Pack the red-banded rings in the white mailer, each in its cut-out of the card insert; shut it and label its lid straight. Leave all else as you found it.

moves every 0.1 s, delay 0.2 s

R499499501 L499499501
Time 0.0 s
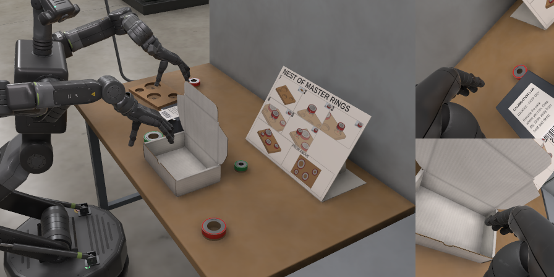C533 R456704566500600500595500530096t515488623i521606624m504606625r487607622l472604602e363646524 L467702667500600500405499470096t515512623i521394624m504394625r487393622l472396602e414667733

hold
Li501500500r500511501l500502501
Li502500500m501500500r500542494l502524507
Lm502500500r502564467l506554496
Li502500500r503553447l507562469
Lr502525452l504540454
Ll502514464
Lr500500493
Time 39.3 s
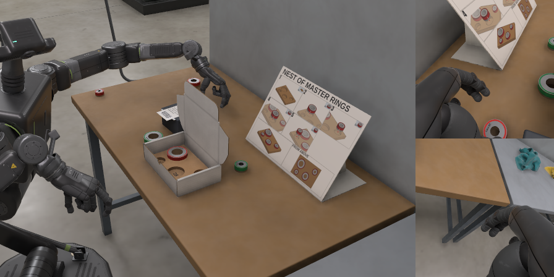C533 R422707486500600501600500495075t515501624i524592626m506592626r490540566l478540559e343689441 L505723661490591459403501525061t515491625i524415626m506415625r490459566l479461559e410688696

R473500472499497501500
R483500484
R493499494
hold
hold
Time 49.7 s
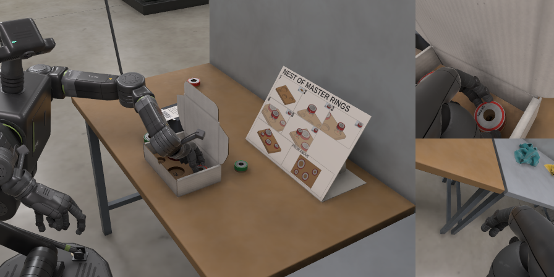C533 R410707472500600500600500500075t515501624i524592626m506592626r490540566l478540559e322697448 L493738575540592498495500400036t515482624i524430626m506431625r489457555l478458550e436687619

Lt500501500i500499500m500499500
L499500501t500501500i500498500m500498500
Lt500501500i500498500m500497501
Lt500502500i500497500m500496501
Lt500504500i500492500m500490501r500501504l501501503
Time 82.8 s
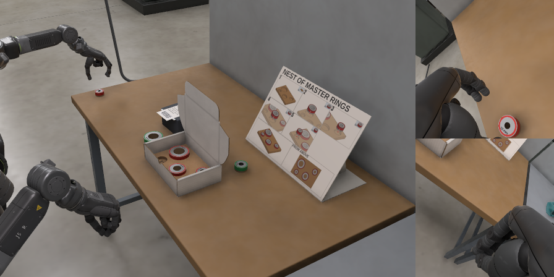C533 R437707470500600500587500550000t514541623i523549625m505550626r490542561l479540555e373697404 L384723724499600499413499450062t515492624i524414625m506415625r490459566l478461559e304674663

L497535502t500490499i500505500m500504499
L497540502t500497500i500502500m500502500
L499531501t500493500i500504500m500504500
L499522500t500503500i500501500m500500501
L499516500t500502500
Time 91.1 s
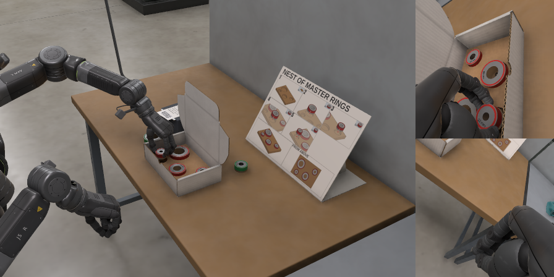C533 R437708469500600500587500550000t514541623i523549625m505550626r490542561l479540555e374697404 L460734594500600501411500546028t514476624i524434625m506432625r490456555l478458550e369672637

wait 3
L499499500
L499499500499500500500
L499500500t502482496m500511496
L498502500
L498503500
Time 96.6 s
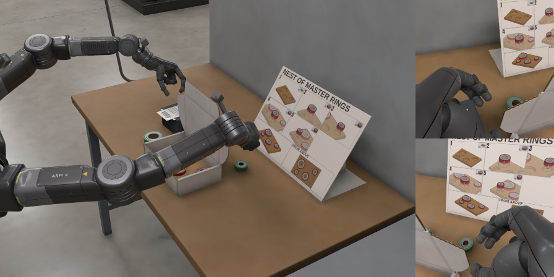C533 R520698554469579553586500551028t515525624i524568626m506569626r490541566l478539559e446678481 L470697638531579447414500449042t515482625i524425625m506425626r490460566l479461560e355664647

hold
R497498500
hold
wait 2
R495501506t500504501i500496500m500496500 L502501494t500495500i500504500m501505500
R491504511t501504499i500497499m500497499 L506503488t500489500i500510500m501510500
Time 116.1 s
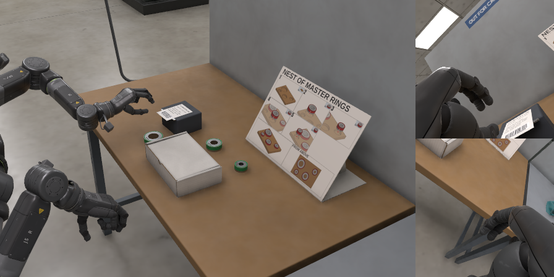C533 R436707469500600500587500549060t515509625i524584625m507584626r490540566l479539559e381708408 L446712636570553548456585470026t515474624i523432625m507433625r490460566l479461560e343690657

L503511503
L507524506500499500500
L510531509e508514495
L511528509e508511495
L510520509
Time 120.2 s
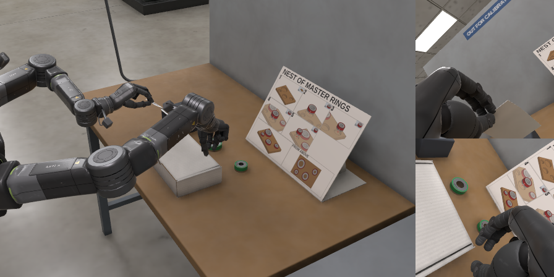C533 R501708559500600500544500590020t515529624i524564625m506565625r490540566l478539559e444668476 L450700621571553546455585471000t515458624i523447624m506449625r490459557l479460552e354684651

L532495455500502500500e538501463
L531499454500502499500e535503461
L530502455500502499500r499498499l500499500e532505460
L525504463500503500500e524505466
L518505472500503500500e516505474
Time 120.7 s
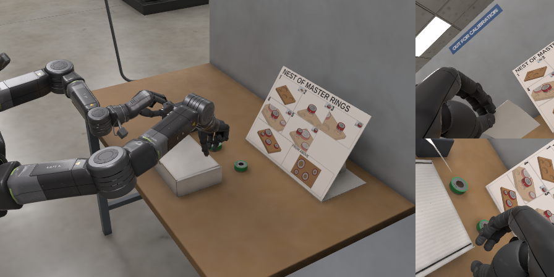C533 R501708559500600500544500590020t515529624i524564625m506565625r490540566l478539559e444668476 L468696597572553544454585473000t516458624i523447624m507449625r490458556l478459551e374683633

L510503484
L505501491
hold
L499499499500501500500
hold
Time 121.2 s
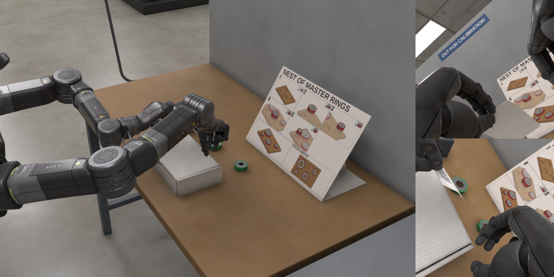C533 R501708559500600500544500590020t515529624i524564625m506565625r490540566l478539559e444668476 L477699584573553542453585474000t516458624i523447624m507449625r489457556l478458551e382685621

hold
hold
hold
R496502510t500503500i500498500m500497500 L495508499500501499500
R492506519t500505500i500496500m500495500 L491517497500502499500
R490509525i500496500m500494500 L488523496500503500500
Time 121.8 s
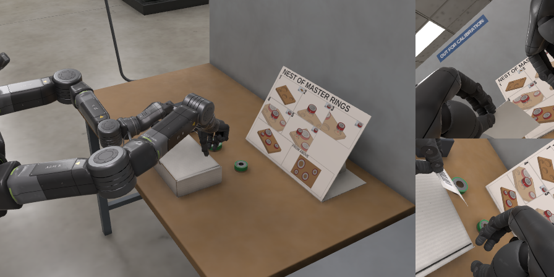C533 R501708559500600500544500590020t515529624i524564625m506565625r490540566l478539559e444668476 L477699584574553541453585474000t516458624i523447624m507449625r489457556l478458551e382685621

R490508524t500505500i500496500m500494500 L488521496500503500500t500482493m498511494e499510503
R491507523t500504500i500496500m500494500 L488520495e500509501
R491508523t500504500i500495500m500494500 L490518494e500510499
R491507524t500504500i500495500m500494500 L490517494e500511497
R490508524t499504500i500495500 L489518495e500511497
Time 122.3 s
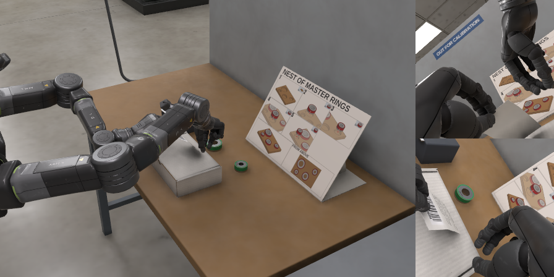C533 R498712570500600500544500590008t515535624i524559625m506557626r490540566l478539559e445669483 L472709582576553539453585476000t516458624i523447624m508449625r489457556l478458551e381690623

R490508523t499504500i500495500 L490518496
R491508521t500505500i500496500 L492517497
R494505514t500503499i499498499m500498499 L495510498
Rt501510496i498495498m500494497r500500498l501500499
Rt502517493i498492497m499491495r500500497l501500497
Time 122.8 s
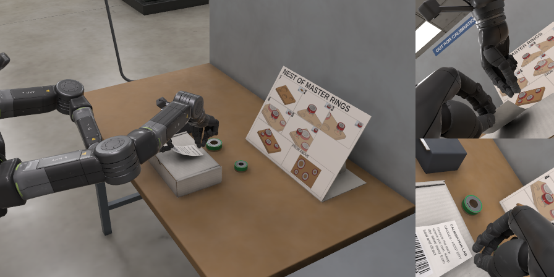C533 R494717582500600500544500590000t515540625i524552626m506551626r490540566l478539559e445670492 L468719579576553539453585477000t516458624i523447624m508449625r489457556l478458551e381696622

Rt501509497i499496499m499495498l501501497
Rt500502499i500499499m500498499r500500497 Li498507497m497512493
R496501504i499499499r500500497l500500498
R491506510l500500498
R487511515r500501498l500501498
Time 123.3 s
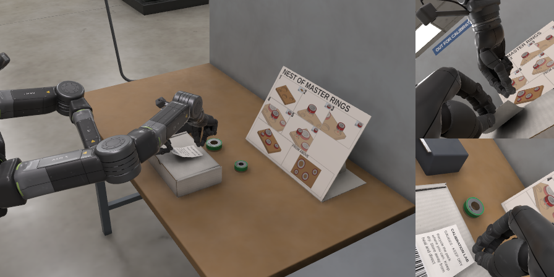C533 R493717583500600500544500590000t515543624i524551625m506550625r490540563l479540556e445671493 L468720579575553539452585477000t516458624i523447624m508449625r489457556l478458551e381697621

R486513515l500501499e499502510
R489512511e499500508
R493510506l500500501e500502506
R497509502e501506504
R498509500r500500501
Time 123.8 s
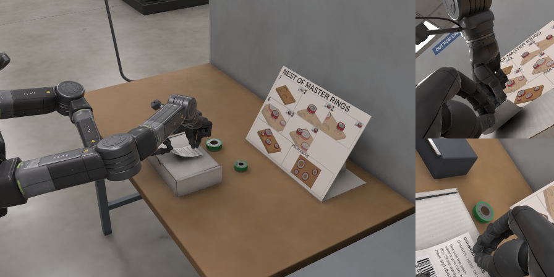C533 R489723589500600500544500590000t515541624i523551625m507550625r490541560l479541554e445671496 L468720579575553539452585476000t516458624i523447624m508449625r489457556l478458551e381697621

R499506500m499499499
R499503500
R499501500499499499500t501511497i499495499m499496498 L498499500
Rt502518493i498492497m499492496r499501499l500500499 Lm497513492
Rt502520491i498490496m499491495r500501498l500501498
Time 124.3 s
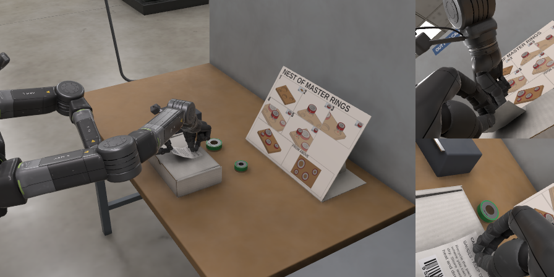C533 R488727590500600501544500590000t515541624i523551625m506549624r490541561l478541555e445673497 L468720579575553539452585477000t516459624i523447624m508449625r489457556l478458551e381697621

Rt502519492i498491496m499492496r500500498l500500498 Lt500487495i500505498m498510494
Rt502510495i499497498m500498498r500499500l501500500 Lt501496499i500502500m501504498
Rt501495500i499507500m501508500r500500502l501498503 Lt501501500i500499500m503500500
Rt500485502i500512501m501513501r500499507l500499503 Lt500501500m501499500
Rt500485502i501512501m501514502 Lt500502500i500498500m501498500
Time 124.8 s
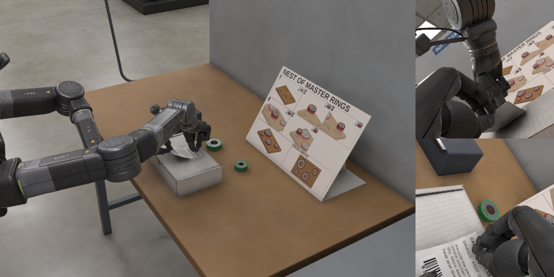C533 R488727590501600500543500590000t515545623i524550625m504548624r490541559l478541553e445673497 L467720579575553539452585477000t515459624i523447624m507449625r489457556l478458551e381697621

Rt500487502i501511501m501511502l500500502 Lt500502500i500497500m501497500
Rt500491501i500509501m501505501 Lt500506500i500493501m501493500r500501501l500501501
Rt499493500i499507500m501502500l500500502 Lt500511500i500489501m500488500r500501502l500500503
Rl500500502 Lt499512499i501492500r500502506l500501504
Rt499496500 Lt499510499i501496500r500501504l501502506
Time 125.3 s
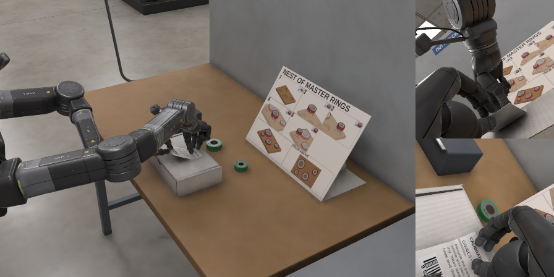C533 R488727589500600500543500590018t515531624i524564625m506564625r490540566l478540557e445673497 L467720579575553539452585477003t516463624i523444625m508445625r489457556l478458551e381697621

Lt499506499m498498500r500501507
Rt500505499i500499500m500498499 Ll501501502
Rt501514497i500494499m499493498r500500498l501500498 Lr500501504l500500502
Rt502524493i499489498m499489496r500500497 Lt498500500
Rt502524492i499488497m499489496l501500497 Lt499498500
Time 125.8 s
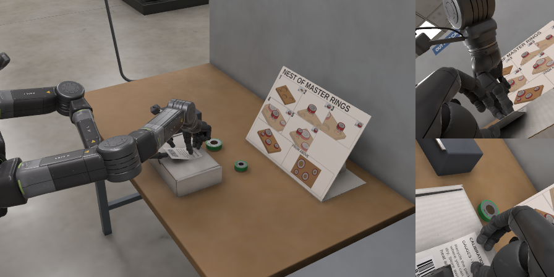C533 R488727589500600500543500590023t515527624i523567625m507564625r490540566l478540559e445673497 L468720579575553539452585476025t516476624i524436625m507435625r490459564l478460557e381697621

Rt499490503i501503501m500506502r500500502l500500502 Lt499497501i500499500r500500501l501500501
Ri501507502r500500502l500500502 Lt500496501
hold
Ri501505502r500500501 Lt500497500
hold
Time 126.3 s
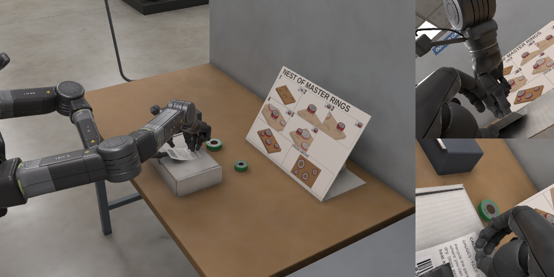C533 R488727589500600500543500590009t515537623i523561624m506561624r490540565l479539559e445673497 L467720579575553539452585477024t514474624i524435625m506435625r490460566l478460559e381697621

Ri501503501
L498499500t501499500
Ri500504501 L497499499
L492499497
L487499494
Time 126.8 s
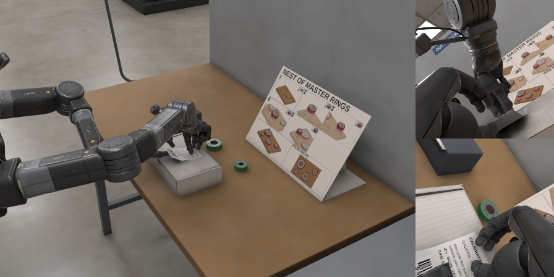C533 R488727589500600500543500590019t515529624i524563625m506564625r490540566l479540559e445673497 L467720579575553539452585477021t514471624i524435625m506435625r490460566l479460559e381697621

L484498492
Ri501504500 L482496494e500498501
L477490503e496492510
R498500499 L471483514e489488521
R492500490 L468478525e482486530
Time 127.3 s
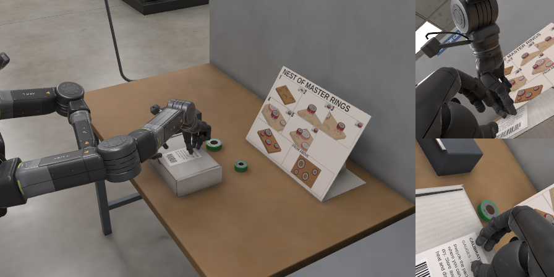C533 R488727589500600500543500590020t515529624i523564626m506564625r490540566l479540559e445673497 L461720576576553538452585477021t515471624i524435625m506435625r490460566l479460559e381697622

R486501480 L469475532e476483535
R480502476 L470474538e470482539
R476502478i500498500 L471473541e464481539
R473502481 L471474543e458482539
R472502485499500501500i500497500 L472474544e454482536
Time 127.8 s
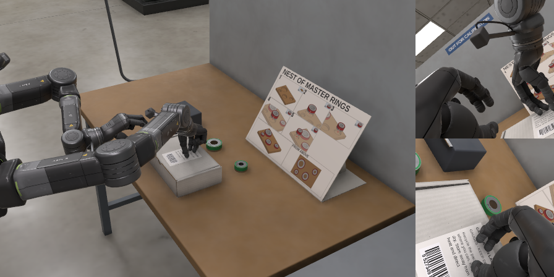C533 R484727583501600500543499590022t515529624i524569626m506564625r490540566l479540559e445671488 L447709588576553538452585477021t515471624i524435625m506435625r490460566l479460559e371689637

R474502496i500497500 L472474543e450484534
R478501508i499497500 L474475541e449486529
R486501517i500497500 L482483526e465491518
R496501521i500499500
R510500520 L499499500
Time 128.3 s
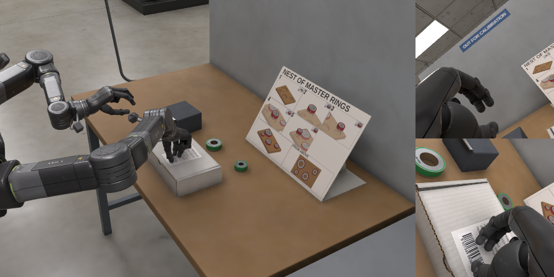C533 R472727579500600500544500590020t515529624i524564625m506564625r490540566l479540559e444668481 L433696610576553538453585477021t515471624i524435625m506435625r490460566l479460559e347681655

R521500517i500502501
R527499515i500503501m501502501
R526498514i500504501
R521493510m501503501
R515484505i501504501e498497514
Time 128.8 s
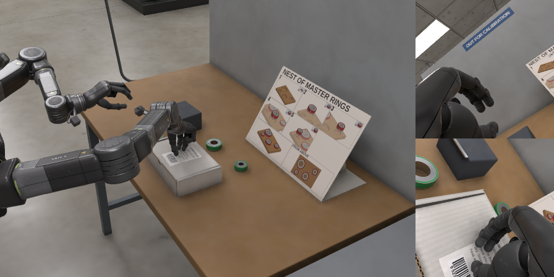C533 R477727588500600500543500590018t515529624i523562625m506563625r490540566l479540559e445670492 L431695613576553539453585477021t515471624i524435625m506435625r490460566l479460559e343680657

R507470496i500501500m500501500e497487501
R499463490m499499500e497483492
R497472490i500499499 L499499499
hold
hold
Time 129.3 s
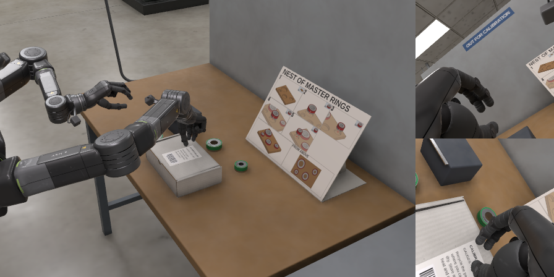C533 R484717589500600500543500590021t515529624i524566626m507566626r490540566l479540559e444667495 L431695613576553539453585477021t515471624i524435625m506435625r490460566l479460559e343679657

hold
hold
R500482484t500494500i500506500m500506500 Lt500506500i500495500m500494500
R501467469t500489500i500511500m500511500 Lt500512500i500489500m500489500
R500465457502502499500t500484500i500516500m500516500 Lt500517500i500484500m500484500
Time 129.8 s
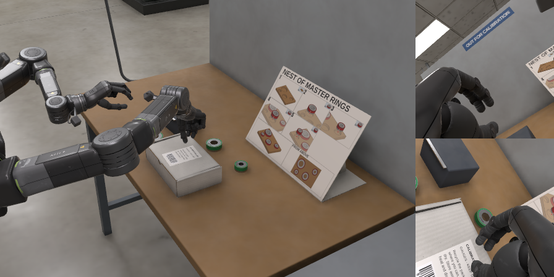C533 R484715589500600500543500590021t515529624i524565625m506565626r490540566l479540559e444666494 L431695613576553539452585477021t515471624i524435625m506435625r490460566l479460559e343680657

R497475453503503499500t500484500i500516500m500516500e496490454 Lt500516500i500484500m500484500e500500500
R495482449503504498500 Lt500511500
R493487448504505498500i500505500
R492490447504505498500
R492490446504505498500
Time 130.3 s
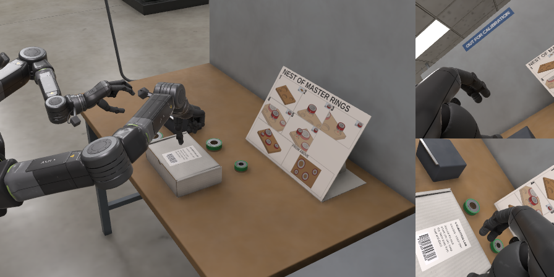C533 R483702568502600503547496588058t515511625i524584625m506584626r490540566l479540559e442661473 L431695613576553539453585477059t515490625i524416625m506416625r490460566l479460559e343680657

R492489446504505498500e481508449
R492490445504505498500e477510449
R492489446504505498500
R493490450503505498500
R495493468502503499500
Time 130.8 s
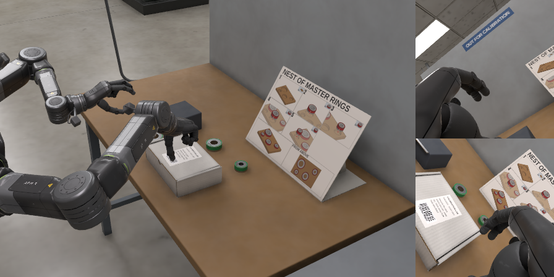C533 R480697541508599511554487583062t515508624i524585625m506586626r490540566l479540559e433665444 L431695613576553539452585477062t515492625i524415625m506414625r490460566l479460559e343680657

R497497488
hold
hold
hold
hold
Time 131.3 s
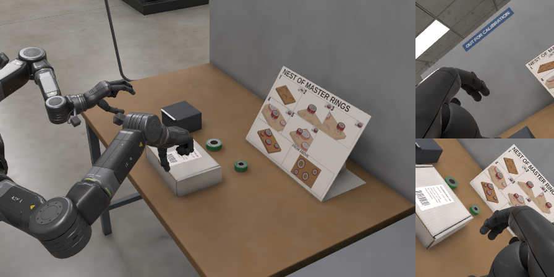C533 R478694527510599514558483580062t515508624i524585625m506586626r490540566l479540559e426670433 L431695613576553539453585477062t515492625i524415625m506414625r490460566l479460559e343680657

hold
hold
hold
hold
hold
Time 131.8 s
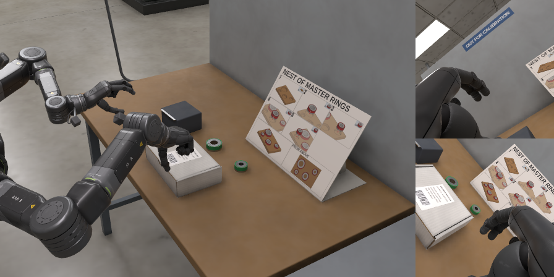C533 R478694527510599514558483580062t515508624i524585625m506586626r490540566l479540559e426670433 L431695613576553539453585477062t515492625i524415625m506414625r490460566l479460559e343680657

hold
hold
hold
hold
hold
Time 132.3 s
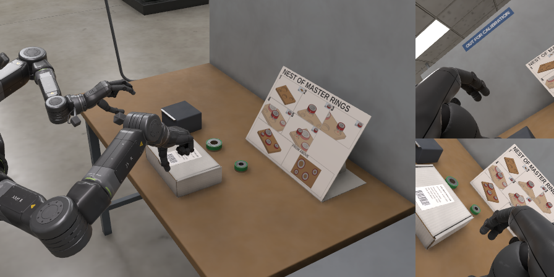C533 R478694527510599514558483580062t515508624i524585625m506586626r490540566l479540559e426670433 L431695613576553539453585477062t515492625i524415625m506414625r490460566l479460559e343680657

done
